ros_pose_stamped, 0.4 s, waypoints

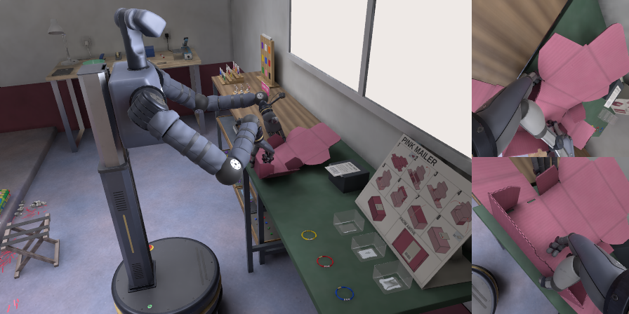R 485 -34 805, -27 -8 -96, 91 31 -28, 50, tips 15 13 125, 24 79 125, 6 79 125, -10 41 64, -22 40 59. L 627 100 874, -8 -99 -14, -38 -10 92, 96, tips 15 37 106, 21 -130 107, 4 -131 108, -12 -131 105, -31 -125 83. Base. Camera 132 -1385 1601, 16 87 -47, 98 -21 -6
right_pose: {position: {x: 0.4852, y: -0.0336, z: 0.8052}, orientation: {x: -0.578, y: -0.804, z: 0.112, w: 0.086}}
right_gripper: {position: 0.0504}
right_thumb: {thumb_x: 0.0146, thumb_y: 0.0135, thumb_z: 0.1245}
right_index: {index_x: 0.0240, index_y: 0.0788, index_z: 0.1246}
right_middle: {middle_x: 0.0062, middle_y: 0.0791, middle_z: 0.1249}
right_ring: {ring_x: -0.0097, ring_y: 0.0407, ring_z: 0.0645}
right_little: {little_x: -0.0215, little_y: 0.0397, little_z: 0.0587}
left_pose: {position: {x: 0.6270, y: 0.0999, z: 0.8739}, orientation: {x: 0.734, y: -0.172, z: 0.101, w: 0.649}}
left_gripper: {position: 0.0960}
left_thumb: {thumb_x: 0.0150, thumb_y: 0.0367, thumb_z: 0.1059}
left_index: {index_x: 0.0207, index_y: -0.1296, index_z: 0.1072}
left_middle: {middle_x: 0.0039, middle_y: -0.1307, middle_z: 0.1080}
left_ring: {ring_x: -0.0125, ring_y: -0.1307, ring_z: 0.1047}
left_little: {little_x: -0.0308, little_y: -0.1253, little_z: 0.0830}
base: {forward: 0.0000, left: 0.0000, turn_left: 0.000}

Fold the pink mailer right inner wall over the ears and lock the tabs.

right_pose: {position: {x: 0.4841, y: -0.0357, z: 0.7972}, orientation: {x: -0.572, y: -0.806, z: 0.123, w: 0.093}}
right_gripper: {position: 0.0485}
right_thumb: {thumb_x: 0.0148, thumb_y: 0.0170, thumb_z: 0.1246}
right_index: {index_x: 0.0241, index_y: 0.0813, index_z: 0.1252}
right_middle: {middle_x: 0.0063, middle_y: 0.0799, middle_z: 0.1256}
right_ring: {ring_x: -0.0097, ring_y: 0.0407, ring_z: 0.0639}
right_little: {little_x: -0.0214, little_y: 0.0397, little_z: 0.0588}
left_pose: {position: {x: 0.6088, y: 0.0890, z: 0.8735}, orientation: {x: 0.727, y: -0.263, z: 0.148, w: 0.617}}
left_thumb: {thumb_x: 0.0150, thumb_y: 0.0369, thumb_z: 0.1057}
left_index: {index_x: 0.0207, index_y: -0.1293, index_z: 0.1071}
left_middle: {middle_x: 0.0039, middle_y: -0.1307, middle_z: 0.1079}
left_ring: {ring_x: -0.0124, ring_y: -0.1304, ring_z: 0.1049}
left_little: {little_x: -0.0306, little_y: -0.1255, little_z: 0.0829}
